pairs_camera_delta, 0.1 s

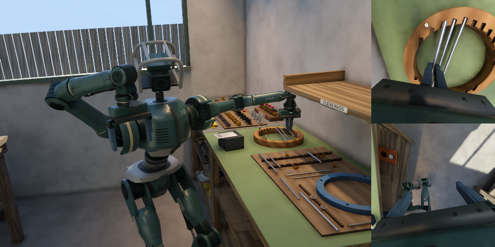R -167 58 934, 7 96 28, -80 22 -55, 110. L 597 32 1722, 8 95 32, -100 6 7, 7. Base. Camera 623, -7 -96 -28

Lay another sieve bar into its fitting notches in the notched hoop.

R: position x=+0 y=+0 z=+0 | L: position x=+2 y=+5 z=+4 rotation rx=+0.4 ry=+0.0 rz=-0.1 grip=-7 | base forward=+0 left=+0 turn_left=+0.0
